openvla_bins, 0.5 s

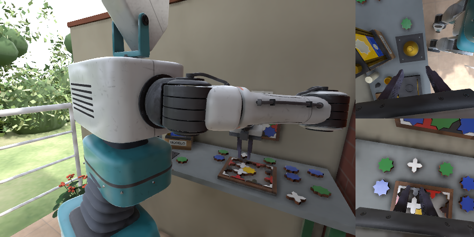R 314 175 803, 14 86 49, 87 12 -48, 29. L -153 5 873, -2 98 22, -48 19 -86, 70. Base. Camera 390, 2 -98 -22

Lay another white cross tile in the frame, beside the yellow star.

157 115 194 129 125 127 57 128 128 128 128 128 128 139 128 128 128
